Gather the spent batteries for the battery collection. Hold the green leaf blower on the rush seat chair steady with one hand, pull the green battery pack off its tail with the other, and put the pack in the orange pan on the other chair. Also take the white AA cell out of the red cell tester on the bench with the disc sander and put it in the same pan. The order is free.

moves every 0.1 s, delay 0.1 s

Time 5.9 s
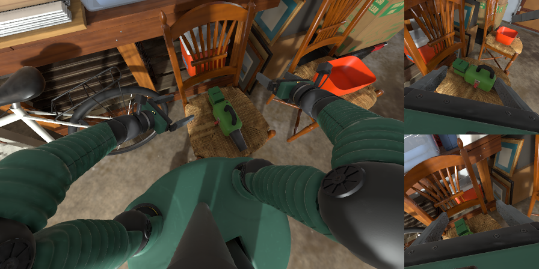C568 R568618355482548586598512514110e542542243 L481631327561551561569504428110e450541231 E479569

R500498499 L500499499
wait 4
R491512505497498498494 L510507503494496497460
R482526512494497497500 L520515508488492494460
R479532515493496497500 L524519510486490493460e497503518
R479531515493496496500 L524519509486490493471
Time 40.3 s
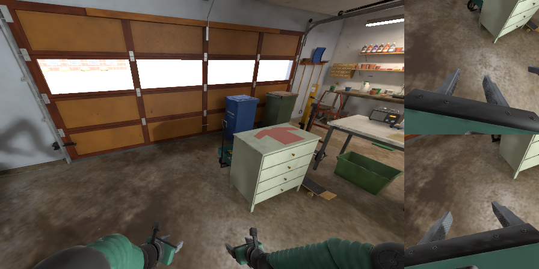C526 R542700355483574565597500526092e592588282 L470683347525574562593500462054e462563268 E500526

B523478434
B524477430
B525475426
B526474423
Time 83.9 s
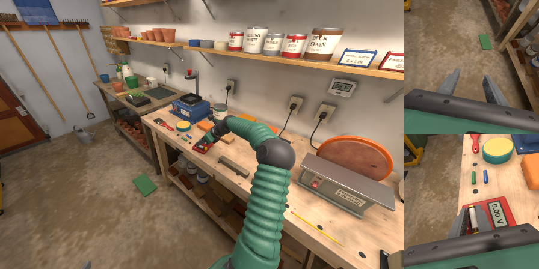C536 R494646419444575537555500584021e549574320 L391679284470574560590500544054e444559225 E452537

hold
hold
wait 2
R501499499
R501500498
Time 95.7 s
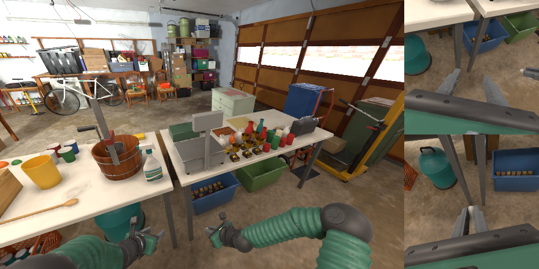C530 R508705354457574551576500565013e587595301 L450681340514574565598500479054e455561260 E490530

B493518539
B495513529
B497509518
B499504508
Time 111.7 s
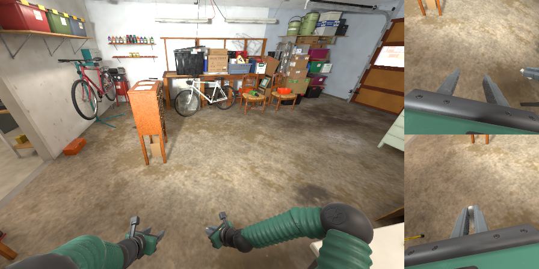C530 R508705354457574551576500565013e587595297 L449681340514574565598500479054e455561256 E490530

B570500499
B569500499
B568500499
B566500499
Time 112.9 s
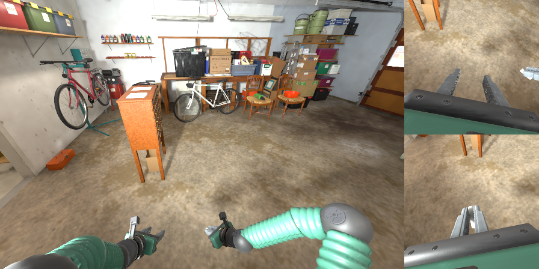C530 R508705353457574551576500565013e586595298 L449681339514575565598500479054e455561257 E490530

B537500499
B532500500
B528500500
B524500500
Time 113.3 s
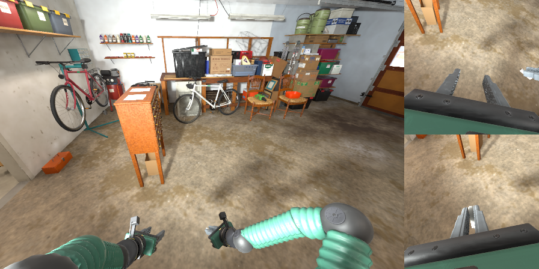C530 R508705353457574551576500565013e586595299 L449681339514575565598500479054e455561258 E490530

B519500500
B514500499
B510500499
B505500500
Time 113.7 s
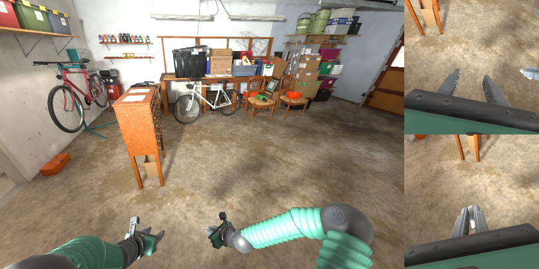C530 R508705353457574551576500565013e586595300 L449681339514575565598500479054e455561259 E490530

B503500499
B507500494
B515499488
B523499482
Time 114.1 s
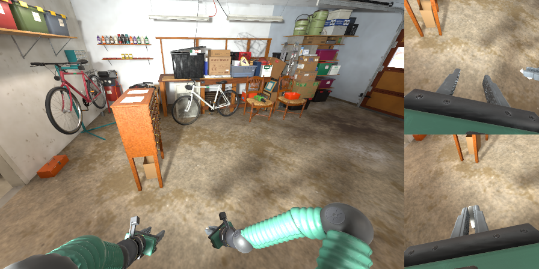C529 R508704354457574552576500565013e586595302 L449681340514574566598500479054e454562260 E490530

B530499475
B537499469
B544499464
B550499459
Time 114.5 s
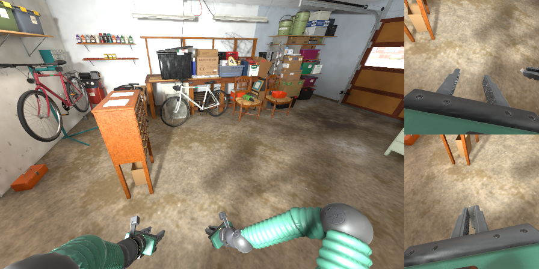C530 R508704354457574551576500565013e585595300 L449681340514574565598500479054e454562258 E490530

B555498455
B559497451
B563497448
B566497446
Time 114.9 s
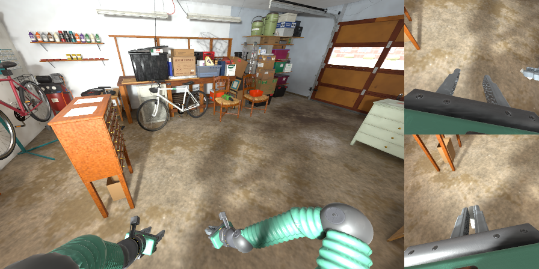C530 R508704354457574551576500565013e586595299 L450681340514574565598500479054e455562256 E490530

B568496444
B569496443
B569497444
B568497444
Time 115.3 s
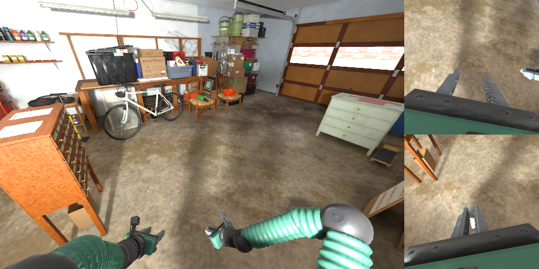C530 R508705354457574551576500565013e586595299 L450681340514575565598500479054e455562255 E490530

B566496445
B563497448
B560497451
B555497454
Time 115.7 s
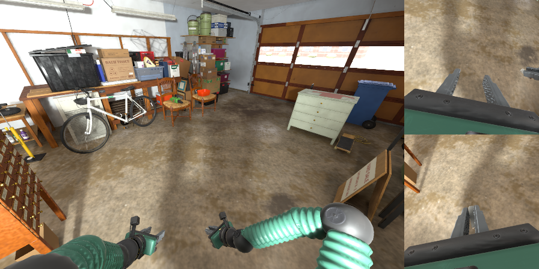C530 R508705353457574551576500565013e586595299 L450681339514575565598500479054e455561255 E490530

B550498459
B545499463
B538499468
B531499474
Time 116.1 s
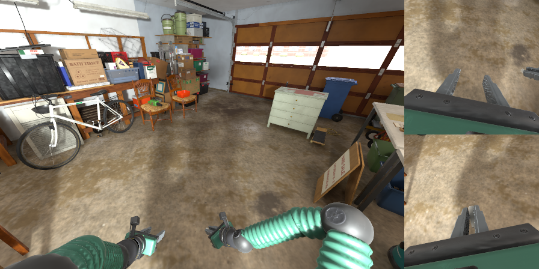C530 R508705353457574551576500565013e586595299 L449681339514575565598500479054e455561256 E490530

B524499480
B517500487
B509500493
hold
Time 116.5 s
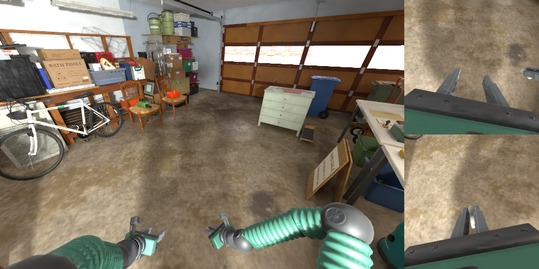C530 R508705353457574551576500565013e586595300 L449681339514575565598500479054e454561258 E490530

B503500500
B507500501
B511500501
B515500500
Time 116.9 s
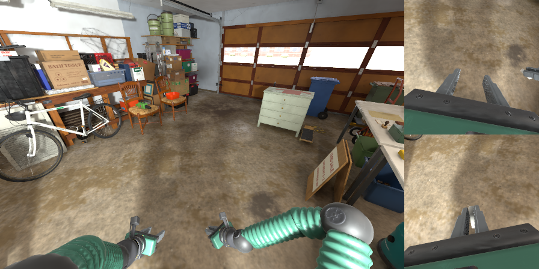C530 R508704354457574551576500565013e586595301 L449681340514574565598500479054e454561260 E490530

B519500500
B522500500
B526500500
B530500500
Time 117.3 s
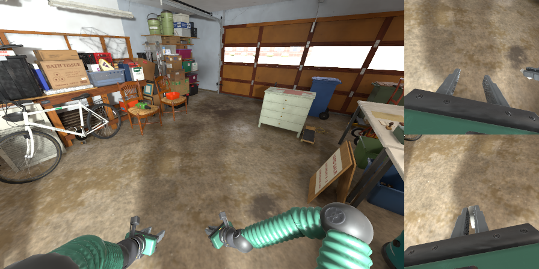C530 R508704354457574551576500565013e586595300 L449681340514574565598500479054e455562259 E490530

B533500500
B537500500
B541500500
B543500500
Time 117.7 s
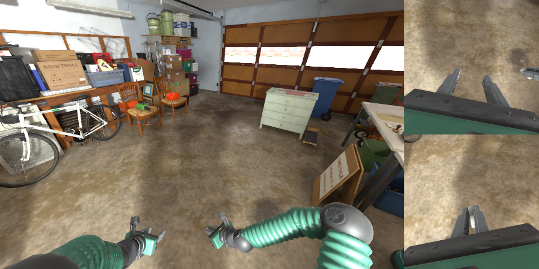C530 R508704354457574551576500565013e586595299 L449681340514574565598500479054e455562258 E490530

B546500500
B550500500
B552500500
B554500500
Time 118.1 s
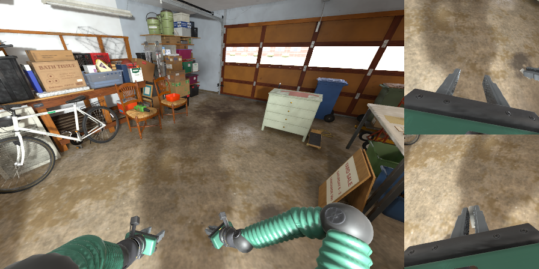C530 R508704354457574551576500565013e586595298 L449681340514574565598500479054e455562257 E490530

B557500500
B560500500
B562500500
B564500500
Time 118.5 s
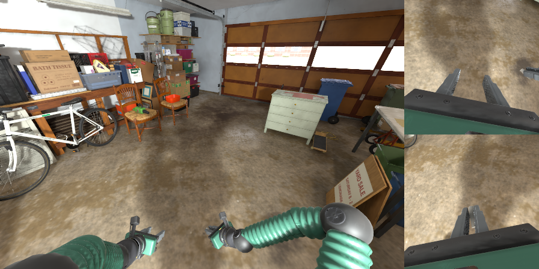C530 R508705354457574551576500565013e586595298 L449681340514574565598500479054e455562257 E490530

B566500500
B568500500
B569500500
B570500500
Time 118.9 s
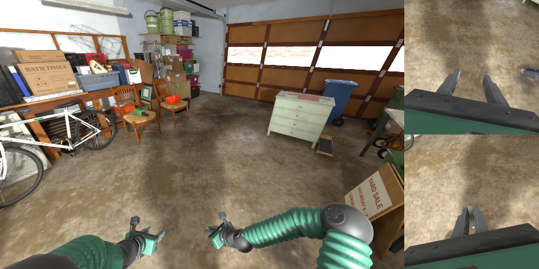C530 R508705354457574551576500565013e587595297 L449681340514574565598500479054e455562256 E490530

B571500500
B572500500
B573500500
B573500500
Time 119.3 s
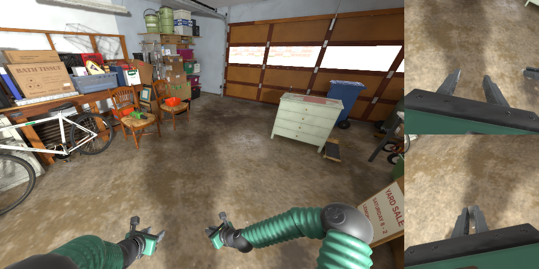C530 R508705354457574551576500565013e587595297 L449681340514574565598500479054e455562256 E490530

B573500500
B573500500
B574500500
B573500500
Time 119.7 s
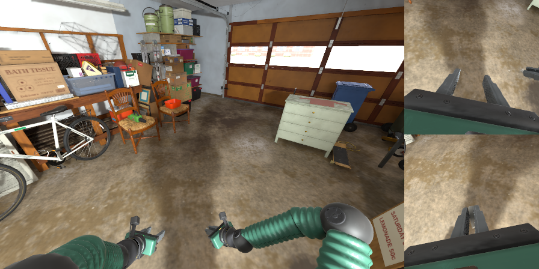C530 R508705354457574551576500565013e587595297 L449681340514574565598500479054e455561256 E490530

B572500500
B572500500
B571500500
B570500500
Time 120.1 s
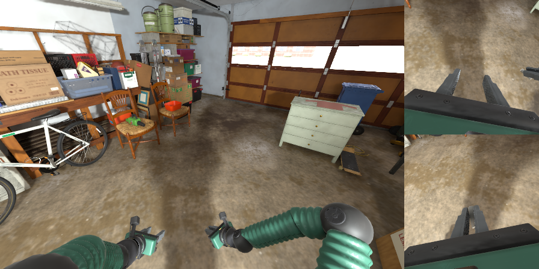C530 R508705354457574551576500565013e587595297 L449681340514574565598500479054e455561256 E490530

B569500500
B567500500
B565500500
B563500500
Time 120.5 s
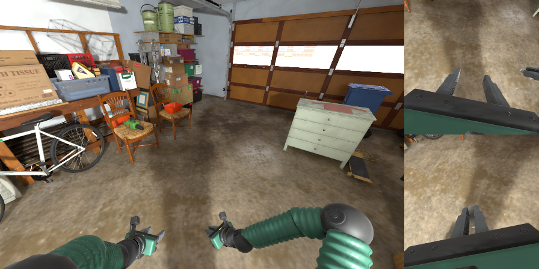C530 R508705353457574551576500565013e587595297 L449681339514575565598500479054e455561256 E490530

B561500500
B559500500
B557501500
B554501500
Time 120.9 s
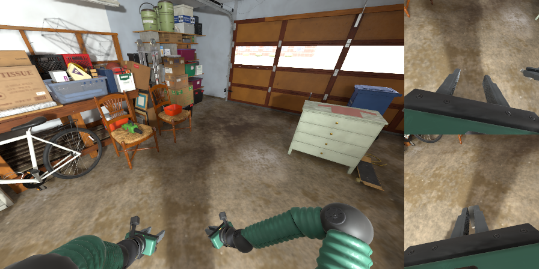C530 R508705353457574551576500565013e586595297 L449681339514574565598500479054e455561256 E490530

B551500500
B548499500
B546500500
B543500500
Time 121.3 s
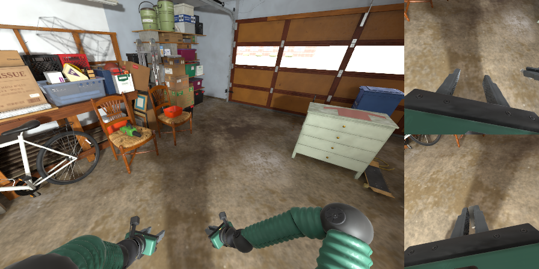C530 R508705353457574551576500565013e586595298 L449681339514574565598500479054e455561257 E490530

B539500500
B535500500
B532500500
B529500500
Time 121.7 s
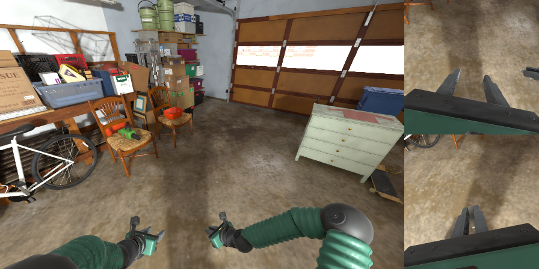C530 R508705353457574551576500565013e586595299 L449681339514575565598500479054e455561258 E490530

B526500500
B522500500
B518500500
B514500500
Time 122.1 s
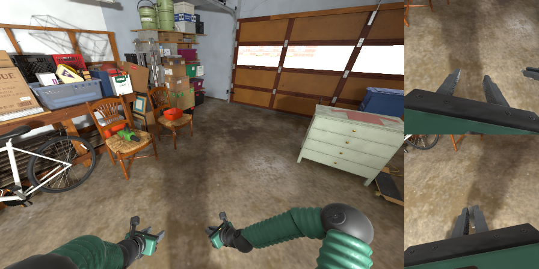C530 R508705353457574551576500565013e586595299 L449681339514575565598500479054e455561258 E490530

B510500500
B506500500
hold
B502500500
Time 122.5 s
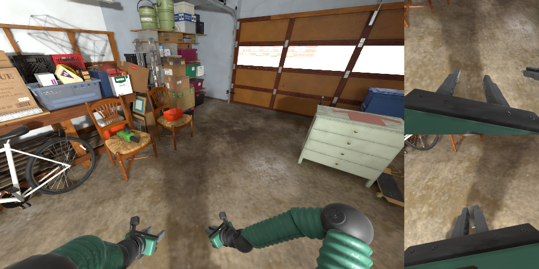C530 R508705353457574551576500565013e586595300 L449681339514575565598500479054e454561259 E490530

B505500500
B509500500
B513500500
B517500500
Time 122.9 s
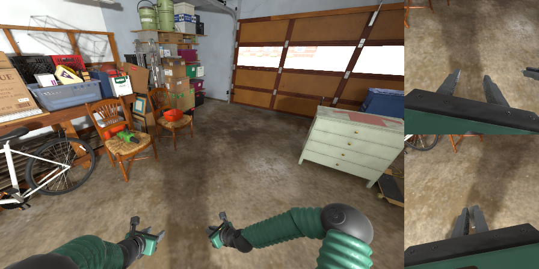C530 R508704354457574551576500565013e586595300 L449681340514574565598500479054e454562260 E490530

B521500501
B525500501
B528500500
B532500500
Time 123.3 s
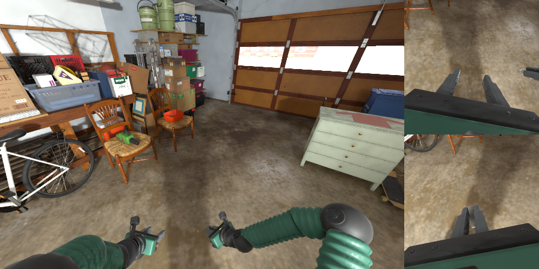C530 R508705354457574551576500565013e586595300 L449681340514574565598500479054e455562259 E490530

B536500500
B539500500
B542500500
B545500501
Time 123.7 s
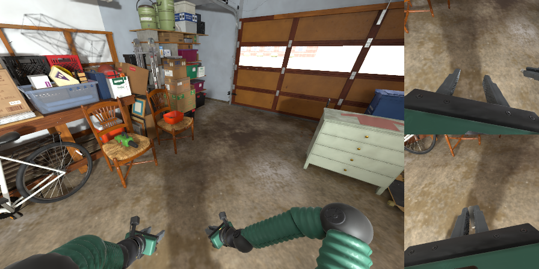C530 R508705354457574551576500565013e586595299 L449681340514574565598500479054e455562258 E490530

B549500501
B552500500
B554500500
B556500501
